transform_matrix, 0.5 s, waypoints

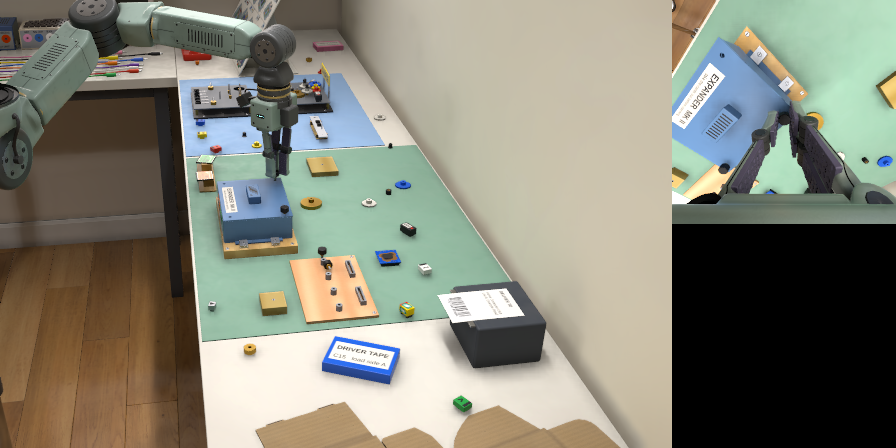R 732 110 878, 0 0 -100, 71 71 0, 14. Base. Camera 542 -1400 1578, 18 86 -48, 98 -19 2
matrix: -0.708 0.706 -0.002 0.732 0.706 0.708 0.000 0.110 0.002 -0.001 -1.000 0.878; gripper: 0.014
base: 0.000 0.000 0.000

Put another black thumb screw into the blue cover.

matrix: -0.708 0.706 -0.002 0.731 0.706 0.708 0.000 0.110 0.002 -0.001 -1.000 0.873; gripper: 0.010
